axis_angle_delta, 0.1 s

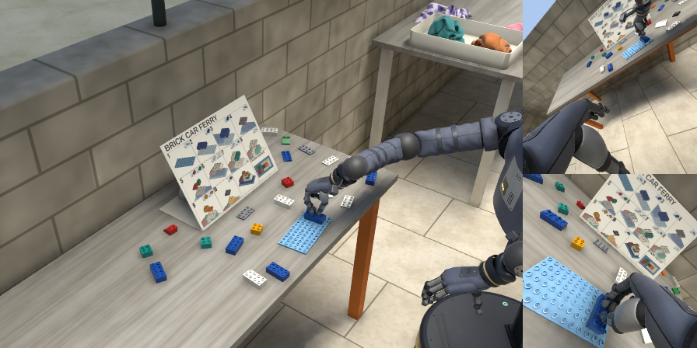R 673 -58 43, 2 -1 -100, 90 -44 2, 4, tips 15 36 125, 23 55 125, 6 55 125, -10 41 66, -22 39 60. L 358 420 165, 1 0 -100, -94 34 -1, 96, tips 15 12 123, 21 -106 124, 4 -106 125, -13 -107 122, -28 -104 102. Base. Camera 736 1374 1177, 6 -82 -57, -100 -8 0

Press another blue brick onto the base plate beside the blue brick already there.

right position: -0.1 0.0 -1.8; rotation: -0.06 1.00 0.06 1.2; gripper: 0.5; thumb: -0.1 0.1 -0.1; index: 0.1 0.4 0.2; middle: 0.1 0.3 0.2; ring: 0.0 0.0 0.0; little: 0.0 0.0 0.0
left position: 0.2 0.0 -0.1; rotation: 0.10 0.99 0.00 0.2
base: 0.0 0.0 0.0
